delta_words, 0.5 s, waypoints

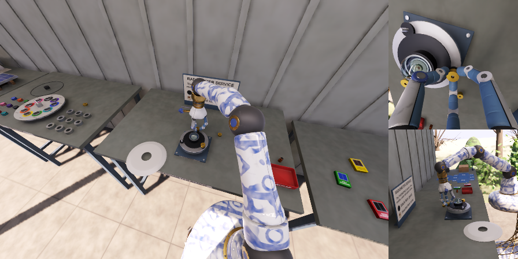R 18 587 538, -2 99 -12, 53 12 84, 18, tips 0 -17 147, 15 8 146, -15 9 146. Base. Head 17 48. Camera 673, 0 74 67, 100 0 0

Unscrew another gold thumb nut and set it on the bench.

R right 1 tipaway 1 ccw 68 tipleft 9 close 15t500515493i485492492m515490492 B500500500 E499500
